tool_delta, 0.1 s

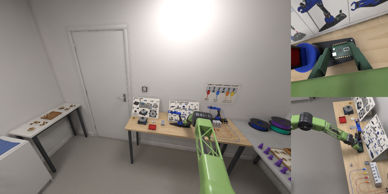R 567 948 1146, 11 80 59, 98 0 -18, 58. Base. Camera 970, 0 42 91, 100 0 0

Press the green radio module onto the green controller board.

R501500499 B500500500
